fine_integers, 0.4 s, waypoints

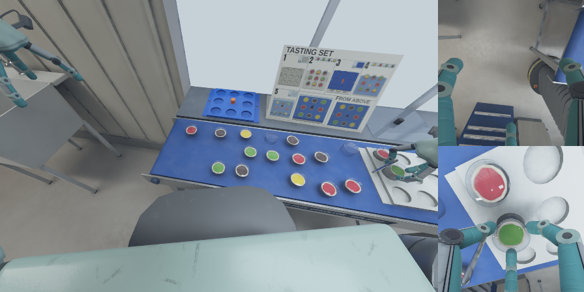R 273 -646 49, 0 0 -100, -91 -41 0, 48, tips 0 -32 146, 28 17 146, -27 16 146. L 520 457 271, 0 0 -100, 39 -92 0, 142, tips 0 82 147, 71 -41 147, -71 -41 147. Base. Camera 97 -7 504, 58 -5 -81, -8 -100 0
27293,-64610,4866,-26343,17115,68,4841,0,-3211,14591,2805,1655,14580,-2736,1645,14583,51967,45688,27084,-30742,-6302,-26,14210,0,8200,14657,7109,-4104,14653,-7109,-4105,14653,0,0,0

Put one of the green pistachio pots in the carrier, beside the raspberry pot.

27392,-64572,4017,-26346,17109,73,3314,0,-2006,14192,1394,763,14080,-1342,828,14083,51970,45673,27090,-30741,-6302,-24,14210,0,8202,14656,7110,-4105,14653,-7109,-4105,14653,3,15,4
